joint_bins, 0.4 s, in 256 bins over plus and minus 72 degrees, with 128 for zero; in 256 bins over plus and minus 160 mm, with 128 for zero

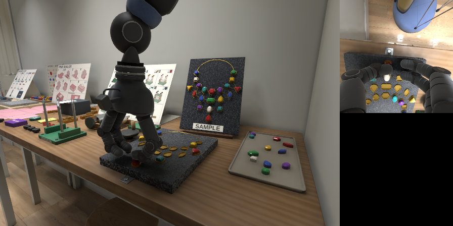R joints 0 92 -108 126 26 -29 46, -12 -537 38, 8 5 -100, 87 49 9, 17, tips 0 -20 157, 15 19 160, -15 20 160. Torso joints 946. Base. Camera -388 -424 228, 84 -50 -23, -51 -86 -1

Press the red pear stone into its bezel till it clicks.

128 127 128 127 128 128 129 30 128 127 129 128 128 128 128 128 128 128 128 128 128
